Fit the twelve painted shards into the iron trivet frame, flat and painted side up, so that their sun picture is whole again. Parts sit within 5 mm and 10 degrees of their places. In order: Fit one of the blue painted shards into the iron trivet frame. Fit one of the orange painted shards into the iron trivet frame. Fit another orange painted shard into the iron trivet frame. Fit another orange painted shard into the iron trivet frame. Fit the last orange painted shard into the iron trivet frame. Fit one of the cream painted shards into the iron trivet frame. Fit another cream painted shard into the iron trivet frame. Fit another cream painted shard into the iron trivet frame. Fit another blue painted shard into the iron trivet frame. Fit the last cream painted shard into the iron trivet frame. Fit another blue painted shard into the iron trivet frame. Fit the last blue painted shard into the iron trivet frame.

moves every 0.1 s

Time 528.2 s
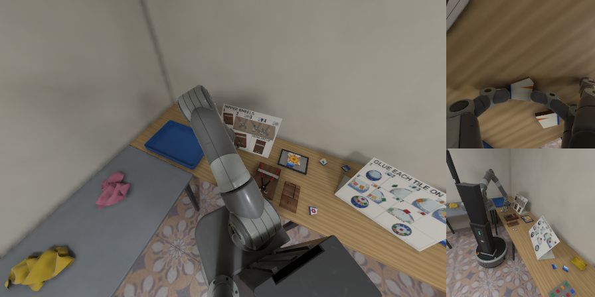C552 R503730398500600500540500408037t500468658i530614665m500528660r470613667e479576353 E475553

R504478497501500500500i500492505r500492505
R508469493502500499500i500492505r500493504
R516466490504499498500i500493504r500493504
R523468487506499497500i500492504r500494503
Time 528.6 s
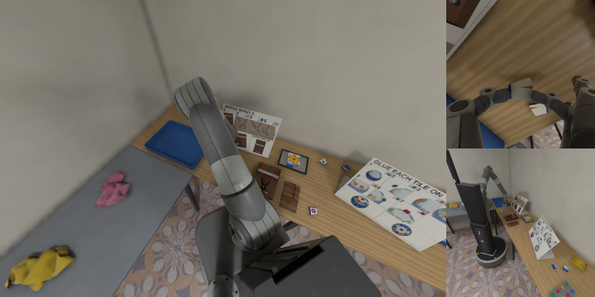C552 R507717395501600504541503409037t500468659i530605671m500528660r470604672e481565346 E475553

R530473485507499496500r500495503
R533478485507498495500t500511495i500494503r500496502
R536483486507496494500i500494503r500496502
R540487487506495493500
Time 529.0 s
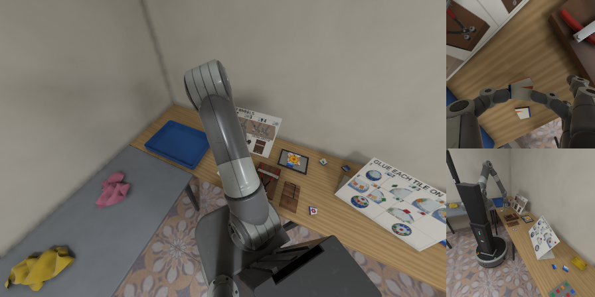C552 R522707389508598516545511411037t500468659i530597675m500528660r470598675e493551340 E475553

R539490489504495493500
R533494491503495495500
R528496493502495496500
R531496494501495495500
